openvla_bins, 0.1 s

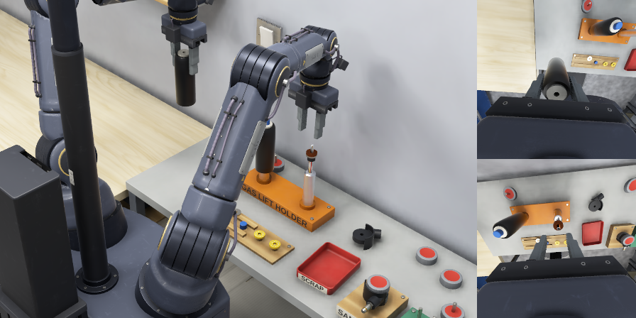R 169 -71 1791, -2 82 58, 71 42 -56, 39. L -129 -228 1848, -1 82 58, 71 41 -57, 50. Base. Camera 1240, 1 -81 -58

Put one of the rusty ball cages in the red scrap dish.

130 137 135 128 128 128 89 128 128 128 128 128 128 92 128 128 128
